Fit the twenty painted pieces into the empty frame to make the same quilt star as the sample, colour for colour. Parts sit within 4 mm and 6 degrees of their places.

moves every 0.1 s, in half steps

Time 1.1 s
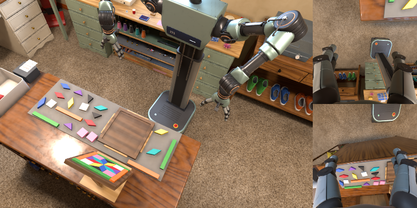C557 R445727492500600500585500448126t500425646i512574647m488574647e448622558 L592732393500600500415500553126t500575645i512426647m488426647e642622428

R501498503 L501498503
R501494503 L502494501
R501480503e500480496 L503480502e498482499
R501464503e500462496 L502464504e498464499
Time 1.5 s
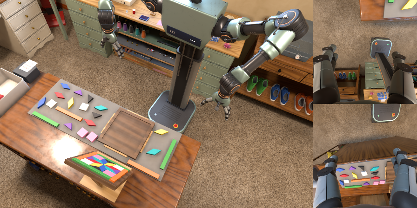C557 R445724492500600500585500448126t500425646i512574647m488574647e448621558 L592729393500600500415500553126t500575645i512426647m488426647e642621428

R502450504e501452498 L502450504e497454501
R502444504e504452500 L502444504e500452504
R502450504e503454499 L502450501e499454502
R501456503e500456496 L502456501e496456500
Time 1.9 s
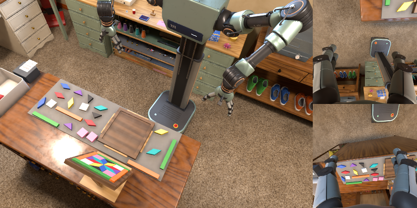C557 R445713492500600500585500448126t500425646i512574647m488574647e448611559 L592719394500600500415500553126t500575645i512426647m488426647e643611429

R501460503e500456493 L502460501e495458497
R501466503e498458492 L502466501e494460494
R502478501e496470491 L502478501e493470493
Re497486493 Le493486496
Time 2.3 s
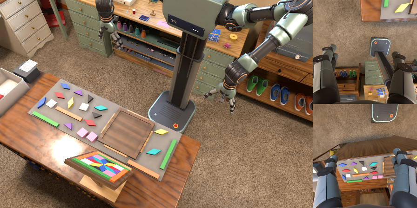C557 R445707492500600500585500448126t500425646i512574647m488574647e448603558 L592713393500600500415500553126t500575645i512426647m488426647e642603428

R501498503
hold
hold
hold
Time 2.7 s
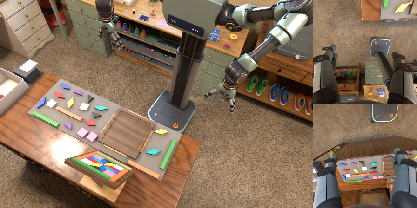C557 R445707492500600500585500448126t500425646i512574647m488574647e448603558 L592713393500600500415500553126t500575645i512426647m488426647e642603428

B501500503
B505501511
B510502523
B515503535
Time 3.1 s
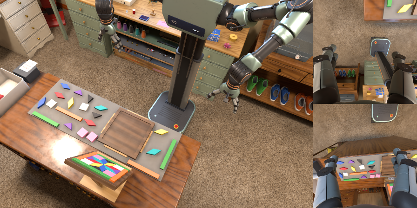C557 R446707487500600500587500451126t500425646i512574647m488574647e446603551 L596712393500600500413500550126t500575645i512426647m488426647e645603428

B519504546
B523506556
B526507564
B529508571
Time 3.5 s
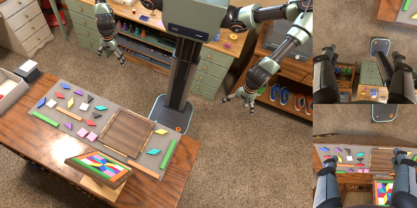C557 R452707452500600500595500468126t500425646i512574647m488574647e441603521 L618713389500600500405500532126t500575645i512426647m488426647e657603432

B531508574
B531508576
B531508577
B530508574
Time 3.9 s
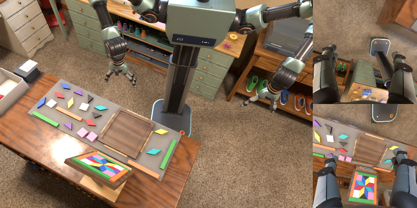C557 R470707414500600500600500491126t500425646i512574647m488574647e443603479 L645713390500600500400500510126t500575645i512426647m488426647e674603442

B529508571
L501498506 B527507565
B524506557
B520505549
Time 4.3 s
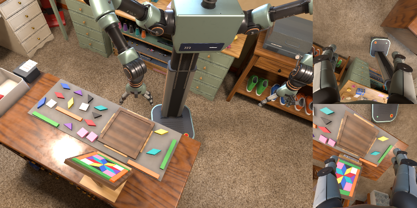C557 R491707385500600500600500510126t500425646i512574647m488574647e452603443 L667713395500600500400500491126t500575645i512426647m488426647e686603453

B515503538
B511502527
B506501514
hold
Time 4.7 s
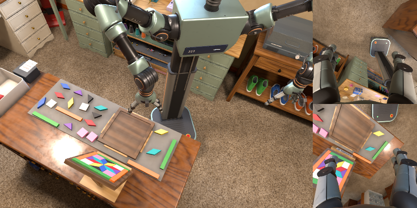C557 R499707377500600500599500517126t500425646i512574647m488574647e458603428 L675713399500600500401500484126t500575645i512426647m488426647e690603458

hold
hold
hold
hold
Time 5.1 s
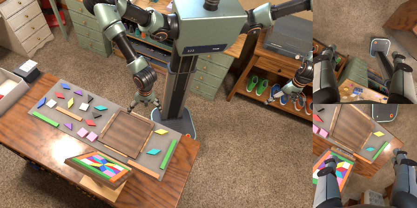C557 R499707377500600500599500516126t500425646i512574647m488574647e458603428 L674713399500600500401500484126t500575645i512426647m488426647e690603458

hold
hold
hold
hold
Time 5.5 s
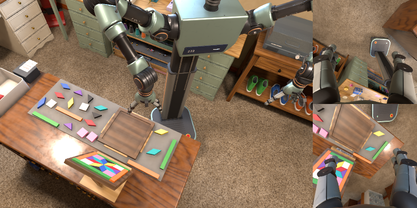C557 R499707377500600500599500516126t500425646i512574647m488574647e458603428 L675713399500600500401500484126t500575645i512426647m488426647e690603458

hold
hold
hold
hold
